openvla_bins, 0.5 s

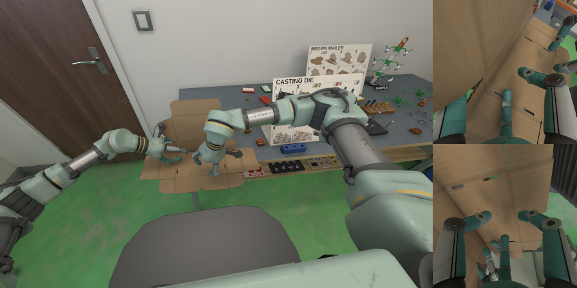R -31 81 610, -18 56 81, -61 59 -54, 54, tips 0 -35 146, 30 17 147, -30 17 147. L -155 33 675, 74 18 65, 66 -6 -75, 51, tips 0 34 147, 30 -18 147, -28 -11 146. Base. Head -8 48. Camera 561, 0 -67 -74

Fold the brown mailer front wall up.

125 143 106 156 70 112 97 128 128 128 128 128 128 128 128 128 128 128 128 128 128 128 128 128 128 128 128 128 128 127 123 127 128 128 128 128 128
